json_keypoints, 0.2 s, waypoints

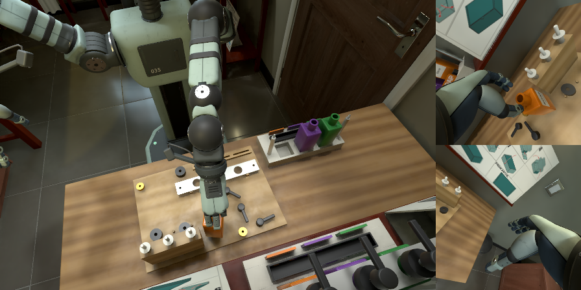R 475 -331 1138, 1 1 -100, 96 -29 0, 81, tips 13 -10 103, 18 89 104, 3 90 105, -11 90 102. L 669 16 967, 0 1 -100, -99 14 1, 41, tips 12 -13 104, 20 -67 105, 6 -67 105, -8 -34 55. Base. Camera 852 -3 1536, -52 12 -84, 28 96 -3
{"right": {"points": [474.7, -331.7, 1257.5, 427.3, -316.4, 1137.4, 523.6, -345.4, 1137.7], "thumb": [12.5, -10.3, 103.3], "index": [17.7, 89.0, 104.3], "middle": [3.3, 89.6, 105.3], "ring": [-10.5, 89.9, 102.2]}, "left": {"points": [669.3, 15.5, 1087.4, 638.3, 20.4, 967.6, 699.2, 11.9, 967.3], "thumb": [12.1, -12.7, 104.5], "index": [19.8, -67.0, 105.5], "middle": [5.7, -66.5, 104.9], "ring": [-8.5, -33.8, 55.5]}, "base": [0.0, 0.0, 0.000]}

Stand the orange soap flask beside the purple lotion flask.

{"right": {"points": [474.6, -331.3, 1257.6, 427.2, -316.2, 1137.3, 523.6, -344.9, 1137.8]}, "left": {"points": [667.6, 17.1, 1063.3, 640.4, 20.8, 943.2, 695.3, 13.8, 943.3], "thumb": [13.1, -16.2, 104.5], "index": [19.8, -64.5, 105.5], "middle": [5.7, -64.0, 104.9], "ring": [-8.5, -33.8, 55.6]}, "base": [0.1, -0.2, 0.000]}
